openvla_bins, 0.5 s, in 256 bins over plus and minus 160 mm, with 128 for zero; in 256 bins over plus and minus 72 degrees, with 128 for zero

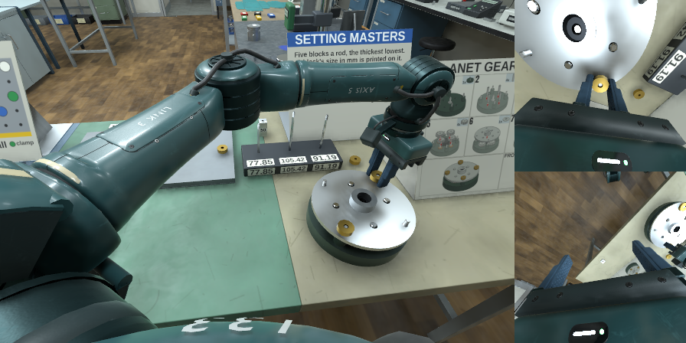R 430 31 130, 0 73 69, -86 -35 37, 110. L 258 9 526, 0 72 69, -31 -66 69, 26. Base. Head 30 43. Camera 446, 0 -73 -69

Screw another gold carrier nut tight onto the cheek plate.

128 128 128 128 128 128 255 128 128 128 128 113 114 88 128 128 128 128 128
